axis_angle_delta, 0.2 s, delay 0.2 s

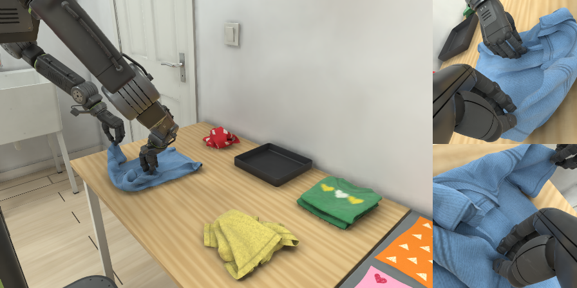R 371 -31 780, 1 -8 -100, -13 99 -8, 1, tips 13 37 102, 18 50 105, 4 50 105, -10 46 102, -24 47 92. L 329 145 848, 0 0 -100, -57 82 0, 0, tips 13 -37 103, 19 -48 105, 4 -45 104, -10 -42 102, -24 -44 92. Base. Camera -44 -885 1311, 58 70 -42, 77 -64 -1

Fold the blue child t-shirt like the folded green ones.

right position: -0.2 -1.0 2.4; gripper: 0.0; thumb: 0.2 1.5 -0.8; index: 0.0 -1.1 -0.4; middle: 0.0 -0.5 -0.2; ring: 0.0 0.0 0.0; little: 0.0 0.0 0.0
left position: 0.0 0.0 0.0; thumb: 0.2 -1.6 -0.8; index: -0.2 1.2 -0.5; middle: 0.0 0.3 -0.1; ring: 0.0 -0.1 0.0; little: 0.0 -0.1 0.0
base: 0.0 0.0 0.0
